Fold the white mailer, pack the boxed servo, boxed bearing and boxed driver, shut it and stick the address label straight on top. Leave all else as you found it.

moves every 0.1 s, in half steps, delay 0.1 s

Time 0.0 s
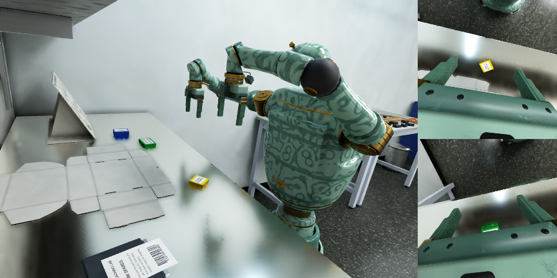C520 R490580554500600500549500413110e529554607 L527561468501600500549500413110e574513414

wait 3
Re502492501 Le500498500
Re505488503 Le499496498
Re507484504 L502500499e499494498
Re507482504 Le499492498
R502500499e507480504 Le499490498
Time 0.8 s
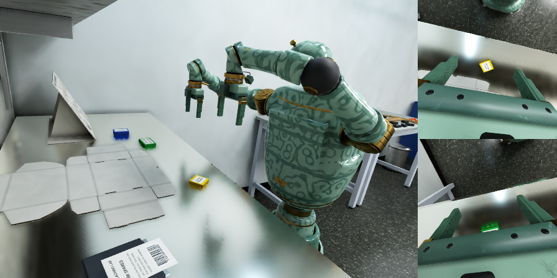C520 R490580554500600500549500413110e530552607 L527561468501600500549500413110e574512414

Re508476506 L500502500e499490498
Re510474505 Le499490498
Re510470505 Le500488500
Re509470504 Le500486500
R499498498e509466504 Le499484498
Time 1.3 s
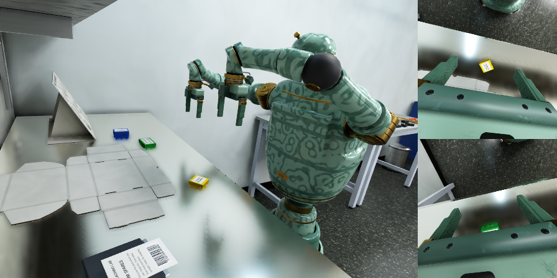C520 R490580554500600501549500413110e532544609 L527562468501600500549500413110e574509414

Re507466504 Le499484498
Re509464504 Le500484500
Re509464504 Le500484500
Re507464504 Le500482500
R502498499498500501500e507464502 Le500482500
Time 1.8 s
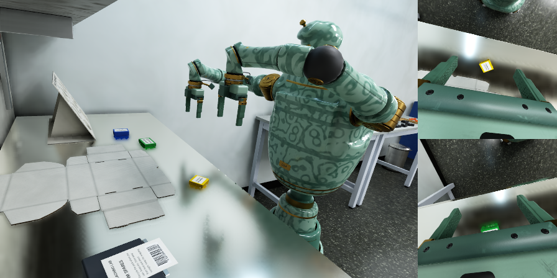C520 R490580554500600501549501413110e534537610 L527562468501600500549500413110e574505414

R502498499e507464502 Le500482500
Re504464501 Le501482502
Re504470499 Le501484502
R499498498e504470499 Le501484502
Re504468499 Le501482502
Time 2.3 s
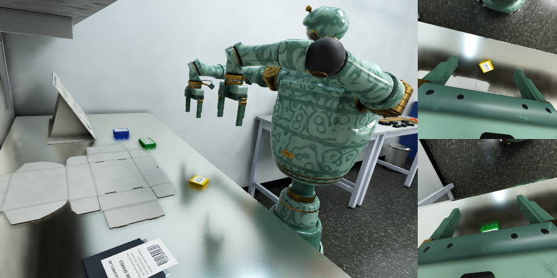C520 R490580554500600500549500413110e535529610 L527562468501600500549500413110e574501414

Re502468499 Le501482502
Re502474499 Le501484502
Re502478499 Le501488502
Re501480498 Le501488502
R500496500e501478498 Le501488502
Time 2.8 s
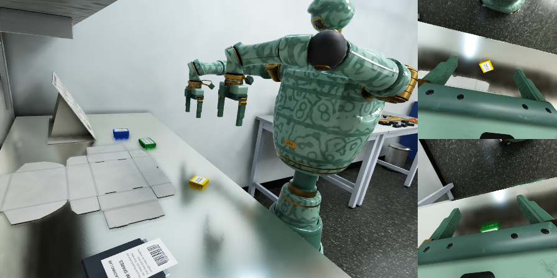C520 R490580554500600500549500413110e536522610 L527562468501600500549500413110e575497415

Re503478497 L502498499e501488502
Re503476497 L501498498e501486502
Re503474495 Le501482504
R501498498e501474496 Le502484506
Re501478496 Le501486504
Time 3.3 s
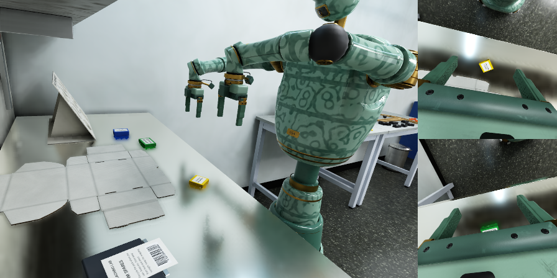C520 R490580554501600501549500413110e536516609 L527562468501600500549500413110e575493415

Re501482498 Le501490504
Re501484498 L500498500e501490504
Re501486498 Le501490504
R500496500
Re502492499 Le501494502
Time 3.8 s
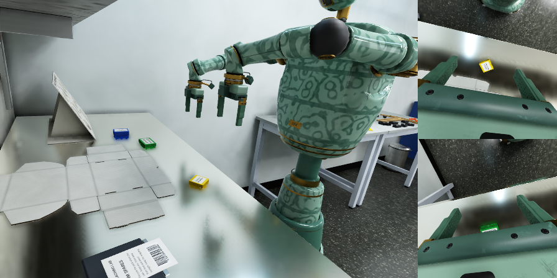C520 R490580554500600501549500413110e536511607 L527562468501600500549500413110e575490416

L502498499
Re502492499 L500494500e501494502
L502498499
hold
hold
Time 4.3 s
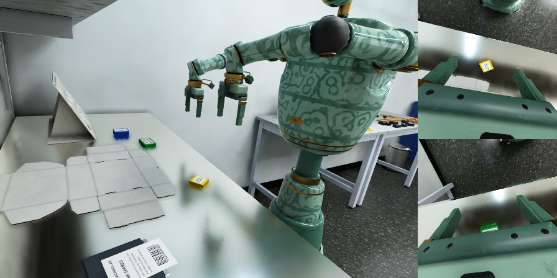C520 R490580554500600501549500413110e536510607 L527561468501600500549500413110e575489417

hold
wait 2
B501499500
B504498500
B508496500
B511493500
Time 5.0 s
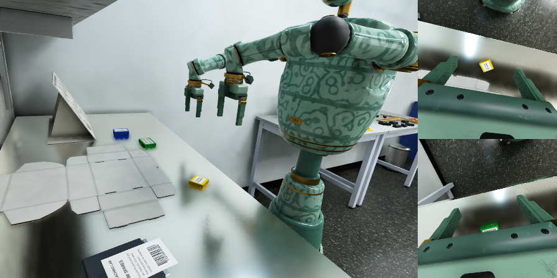C520 R490580554500600501549500413110e536510607 L527561468500600500549500413110e574489417

B515490500
B519488500
B522487500
B525485500
B527484499
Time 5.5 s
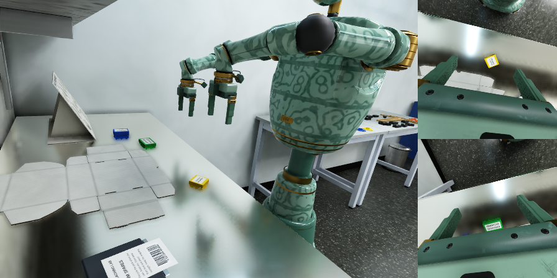C520 R478580554500600501549500413110e523510607 L515561469500600500549500413110e562489417

B529482499
B529482500
B530482500
B530482500
B530482500
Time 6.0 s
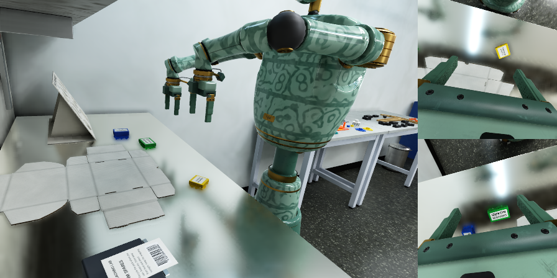C520 R462580555500600501549500413110e509510608 L499561469500600500549500413110e547489418

B530482500
B528483499
B526484499
B523486500
B520488500
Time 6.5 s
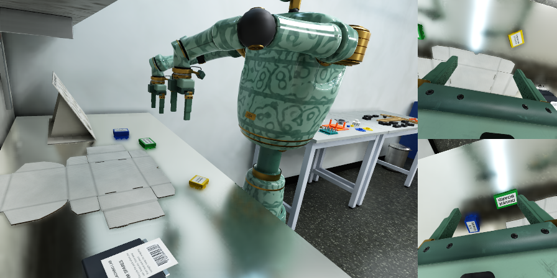C520 R445580556500600501549500413110e492510609 L481561470501600500549500413110e530489418

B517489500
B514491500
B510494500
B506497500
hold
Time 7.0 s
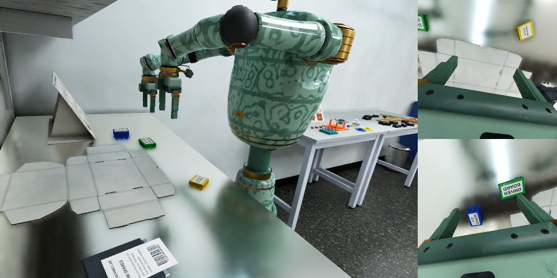C520 R435580556501600501549500413110e481510609 L471561471501600500549500413110e519489419

hold
hold
hold
hold
hold
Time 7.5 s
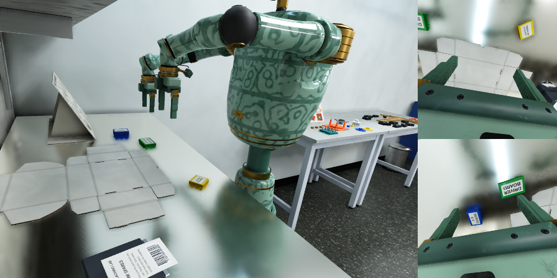C520 R435580556500600501549500413110e481510609 L471561470500600500549500413110e519489419

hold
hold
hold
L519526488499490502496
L541556476497478503491
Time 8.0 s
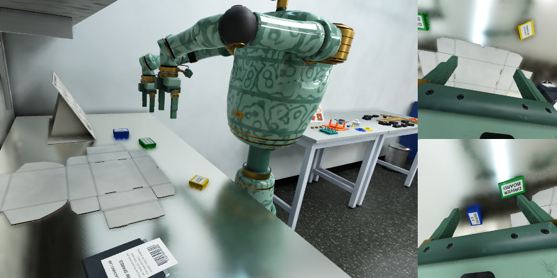C520 R435580556500600501549500413110e481510609 L472561470500600500549500413110e519489419

L560580464495468504500
L569592457493462506494
L574602455493460506500
L574602455493460506495
L574600455493460506500
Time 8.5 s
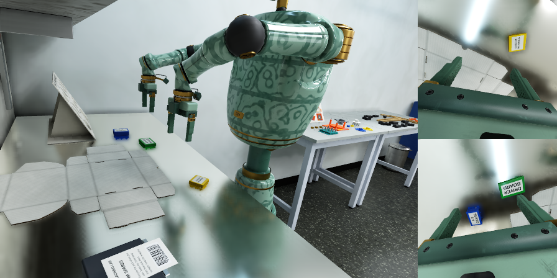C520 R435580556500600501549500413110e481510609 L486582461497600495571499430095e524496409

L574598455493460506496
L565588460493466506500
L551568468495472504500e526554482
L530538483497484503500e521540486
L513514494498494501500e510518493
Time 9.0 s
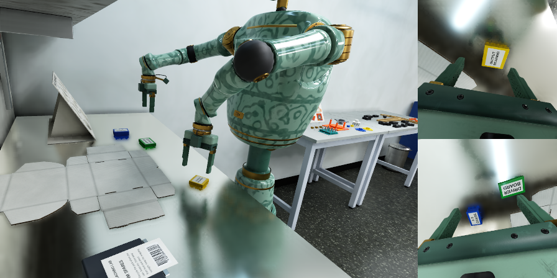C520 R435580556500600501549500413110e481510609 L504606451495599488591499458086e531511402

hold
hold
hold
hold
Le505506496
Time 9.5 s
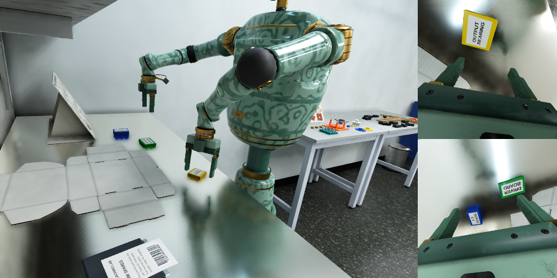C520 R435580556500600501549500413110e481510609 L505607451495599487591499458086e532512403

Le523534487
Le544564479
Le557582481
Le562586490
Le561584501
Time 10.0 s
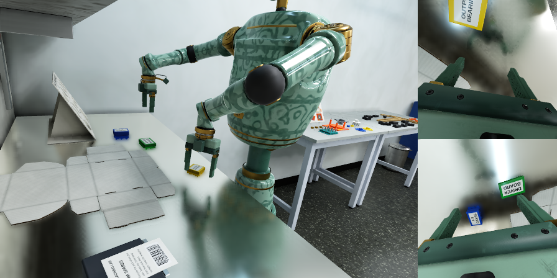C520 R435580556500600501549500413110e481510609 L505607451495599487591499458086e539522399

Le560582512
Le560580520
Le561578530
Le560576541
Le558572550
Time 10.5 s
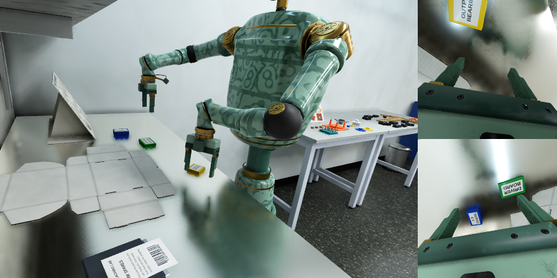C520 R435580556500600501549500413110e481510609 L505607451495599488591499458086e555543403

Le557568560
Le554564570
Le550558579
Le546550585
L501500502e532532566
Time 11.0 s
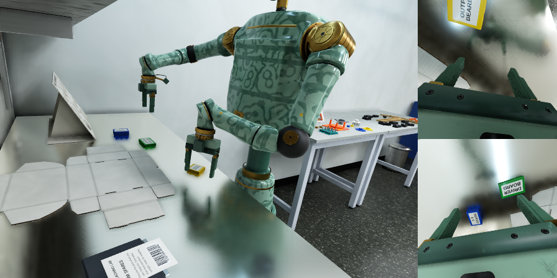C520 R435580556500600501549500413110e481510609 L505607450495599488591499458086e568560419

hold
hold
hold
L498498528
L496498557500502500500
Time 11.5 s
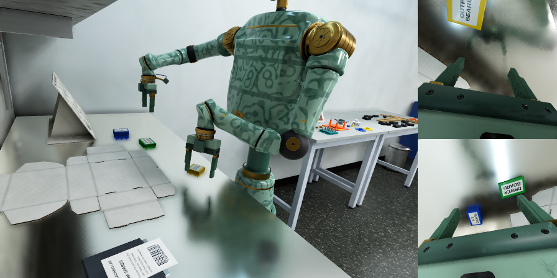C520 R435580556500600501549500413110e481510609 L505607450495599487591499458086e572564427

L493500581500504500500
L491500590
L492498586500502500500
L493498569501504502500e479496542
L497498540e487496519
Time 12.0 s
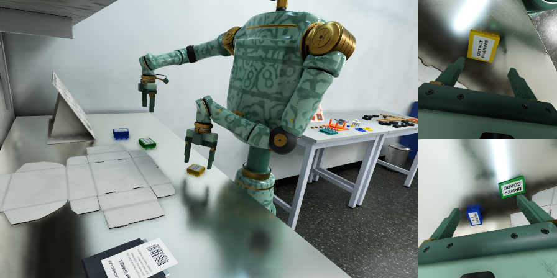C520 R435580556500600501549500413110e481510609 L503607469495599487590499457086e567565441

hold
hold
L499500498
hold
hold
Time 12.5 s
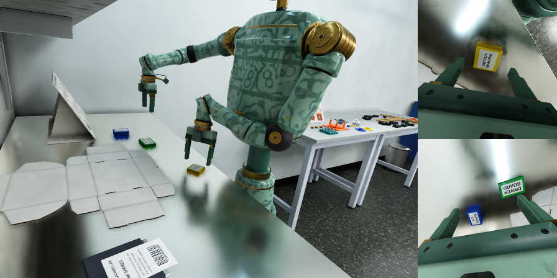C520 R435580556500600501549500413110e481510609 L502607474494599488589500455086e566565443

L500514500
L500530500499498498500
L499540498
L498536501500500500462
L499522498
